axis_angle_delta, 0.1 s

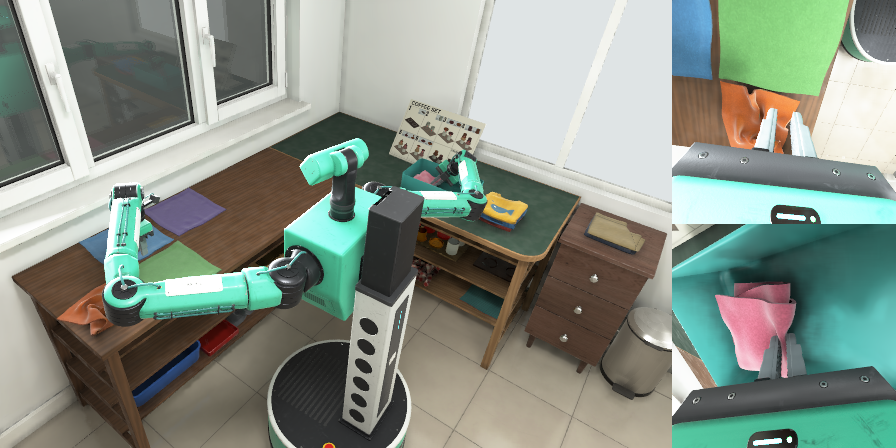R 75 -897 795, 57 -4 -82, -82 6 -57, 8. L 593 321 952, 1 -1 -100, -100 9 -1, 18. Base. Camera -528 1008 1963, 41 -69 -60, -84 -54 5

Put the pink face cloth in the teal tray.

right position: -0.1 0.1 0.0; rotation: 0.71 0.70 0.00 0.1; gripper: 1.8
left position: 0.0 0.0 0.0; rotation: -1.00 0.01 -0.02 0.1
base: 0.0 0.0 0.0
